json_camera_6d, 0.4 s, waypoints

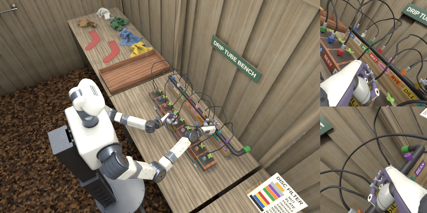R 367 94 1442, 36 -59 72, 93 26 -25, 0, tips 19 37 105, 19 57 108, 6 45 63, -10 43 55, -22 42 50. L 135 101 1532, 96 25 14, -12 79 -60, 1, tips 18 -35 106, 19 -57 108, 6 -45 62, -10 -43 56, -22 -42 51. Base. Camera 2204, -1 -60 -80
{"right": {"position": [0.367, 0.094, 1.442], "rotation": [0.044, -0.764, -0.644, 0.933, 0.261, -0.246], "gripper": 0.000, "thumb": [0.019, 0.037, 0.105], "index": [0.019, 0.057, 0.108], "middle": [0.006, 0.045, 0.063], "ring": [-0.010, 0.043, 0.055], "little": [-0.022, 0.042, 0.050]}, "left": {"position": [0.135, 0.101, 1.532], "rotation": [0.264, -0.558, -0.787, -0.118, 0.791, -0.600], "gripper": 0.001, "thumb": [0.018, -0.035, 0.106], "index": [0.019, -0.057, 0.108], "middle": [0.006, -0.045, 0.062], "ring": [-0.010, -0.043, 0.056], "little": [-0.022, -0.042, 0.051]}, "base": [0.000, 0.000, 0.000]}

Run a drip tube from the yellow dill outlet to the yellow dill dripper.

{"right": {"position": [0.367, 0.101, 1.450], "rotation": [0.055, -0.768, -0.638, 0.933, 0.267, -0.242], "gripper": 0.000, "thumb": [0.022, 0.063, 0.086], "index": [0.025, 0.030, 0.086], "middle": [0.006, 0.045, 0.062], "ring": [-0.011, 0.044, 0.056], "little": [-0.022, 0.042, 0.050]}, "left": {"position": [0.135, 0.107, 1.539], "rotation": [0.274, -0.557, -0.784, -0.118, 0.789, -0.603], "gripper": 0.000, "thumb": [0.021, -0.060, 0.090], "index": [0.025, -0.032, 0.085], "middle": [0.006, -0.044, 0.062], "ring": [-0.011, -0.043, 0.056], "little": [-0.022, -0.042, 0.051]}, "base": [0.000, 0.001, 0.000]}
